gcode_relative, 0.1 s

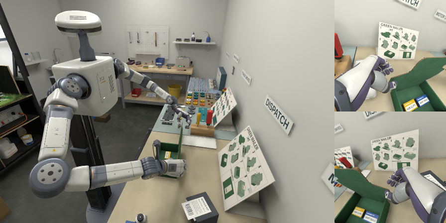R 545 -159 197, 0 79 -62, 100 0 0, 20, tips 15 32 123, 21 66 125, 4 66 125, -13 68 122, -27 70 109. L 544 180 198, 0 -78 -62, -100 0 0, 28, tips 15 -25 124, 21 -68 125, 4 -68 125, -12 -68 122, -28 -70 109. Base. Camera 592 -765 812, -15 87 -47, 98 17 1

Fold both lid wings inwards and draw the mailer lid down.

T1 G91 G1 X0.1 Y4.5 Z-1.1 A0.0 B0.0 C0.0 S15.2
T1 M100 (thumb) 0.3 -1.5 0.3
T1 M100 (index) 0.0 -1.0 0.2
T2 G91 G1 X-0.1 Y-4.5 Z-0.9 A0.0 B0.0 C0.2 S25.2
T2 M100 (thumb) 0.1 -1.7 0.0
T2 M100 (index) 0.0 1.0 0.0
